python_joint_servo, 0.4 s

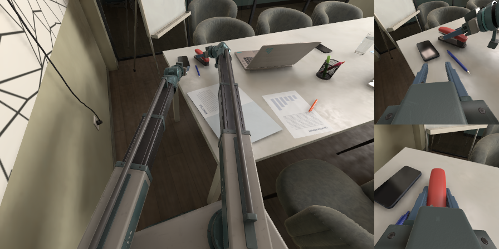R joints 23 229 224 44 -47 -54, 1033 -464 789, 83 19 -52, 22 -98 -1, 35. L joints -29 169 170 8 -23 -9, 886 -299 820, 78 -48 -40, -53 -85 -1, 40. Torso joints 427. Camera 35 -27 1372, 60 -21 -77, -33 -95 0
right.servo_j([0.408, 0.229, 0.224, 0.769, -0.812, -0.948])
right.gripper.move(0.035)
left.servo_j([-0.498, 0.169, 0.170, 0.134, -0.410, -0.155])
left.gripper.move(0.040)
torso.move(0.427)

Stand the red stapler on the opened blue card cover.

right.servo_j([0.456, 0.213, 0.208, 0.928, -0.878, -1.112])
right.gripper.move(0.000)
